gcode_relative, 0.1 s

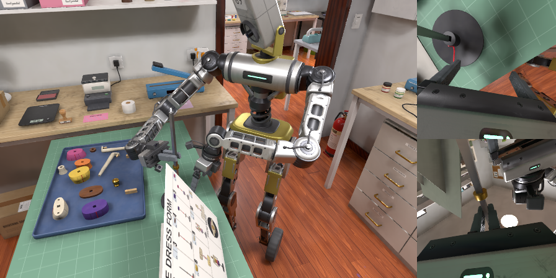R 501 -128 210, 8 96 26, -100 8 0, 9. L 414 -79 54, 12 -23 -97, -99 4 -13, 110. Base. Camera 1057 302 751, -73 -40 -56, -48 88 0

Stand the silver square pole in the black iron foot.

T1 G91 G1 X0.0 Y0.0 Z-2.0 A0.0 B0.0 C0.0 S0.3
